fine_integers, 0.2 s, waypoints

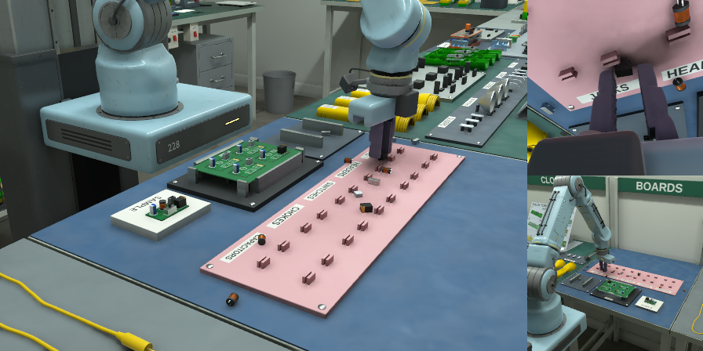R 544 48 20, -1 1 -100, -19 -98 -1, 19. Base. Camera 839 -766 319, -50 78 -38, 84 54 0
54353,4826,2017,-31200,3023,105,1936,0,0,0

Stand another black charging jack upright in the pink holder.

54348,4830,1617,-31230,3077,29,1935,4,-5,0
